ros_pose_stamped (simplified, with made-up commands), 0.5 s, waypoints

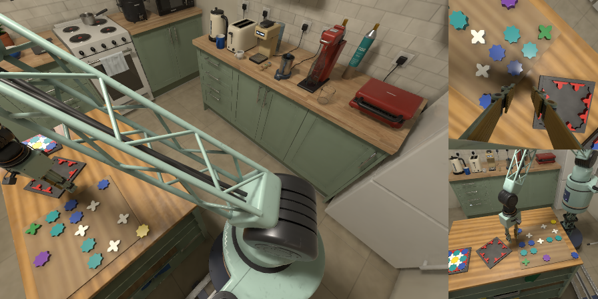R 766 459 76, 2 2 -100, 84 54 3, 48. Base. Camera 34 160 821, 43 -40 -81, -68 -73 0
pose: {position: {x: 0.7658, y: 0.4594, z: 0.0756}, orientation: {x: 0.478, y: 0.878, z: 0.013, w: 0.004}}
gripper: {position: 0.0480}
base: {forward: 0.0000, left: 0.0000, turn_left: 0.000}

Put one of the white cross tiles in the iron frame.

pose: {position: {x: 0.6509, y: 0.4239, z: 0.0686}, orientation: {x: 0.491, y: 0.871, z: 0.001, w: -0.002}}
